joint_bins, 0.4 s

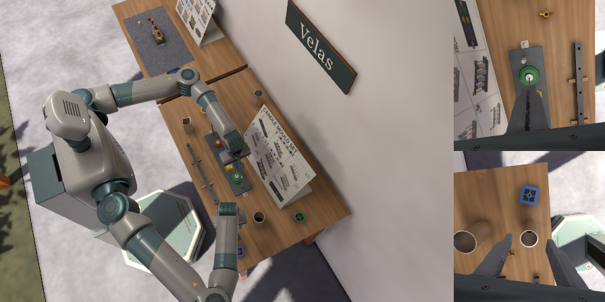R joints 97 73 -121 133 75 -71 -13, 403 -377 983, 0 1 -100, -97 26 0, 64. L joints 83 -2 -95 85 83 -85 -3, 548 -140 1010, 0 0 -100, -100 0 0, 3. Torso joints 841. Base. Camera 324 -675 2335, 15 43 -89, 90 -44 -6

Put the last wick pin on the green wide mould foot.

128 128 128 128 128 128 128 127 125 128 126 127 125 130 127 0 128 128 128 128
